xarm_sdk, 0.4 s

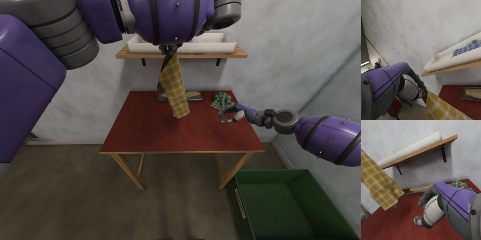R 499 -192 192, 7 81 -58, 99 -1 10, 28, tips 15 25 124, 21 68 125, 4 68 125, -13 69 122. L 570 37 451, 33 34 -88, -63 -62 -48, 0, tips 15 -40 125, 22 -52 126, 3 -49 126, -12 -47 122. Base. Head 0 46. Camera 102 0 582, 70 0 -72, 0 -100 0
right.set_servo_cartesian([499.1, -192.4, 192.5, 170.0, -53.9, 97.4])
right.set_gripper_position(249)
right.move_thumb(15.2, 25.1, 124.3)
right.move_index(20.8, 68.3, 125.2)
right.move_middle(3.7, 68.1, 125.0)
right.move_ring(-12.7, 68.7, 121.7)
left.set_servo_cartesian([570.5, 36.9, 451.3, -151.6, 0.2, -45.2])
left.set_gripper_position(0)
left.move_thumb(14.6, -39.7, 125.1)
left.move_index(22.0, -52.4, 126.1)
left.move_middle(2.8, -48.6, 125.8)
left.move_ring(-12.2, -46.9, 122.1)
base.move(0.0, 0.0, 0.0)
head.move(-0.1, 45.8)

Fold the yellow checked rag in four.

right.set_servo_cartesian([499.1, -192.4, 192.3, 170.1, -53.8, 97.3])
right.move_thumb(15.3, 25.1, 124.3)
right.move_ring(-12.7, 68.8, 121.7)
left.set_servo_cartesian([580.6, 28.9, 448.4, -151.2, -0.1, -37.4])
left.move_thumb(17.9, -64.3, 114.8)
left.move_index(19.6, -36.7, 119.2)
left.move_middle(4.4, -40.9, 121.6)
base.move(0.1, 0.0, 0.0)
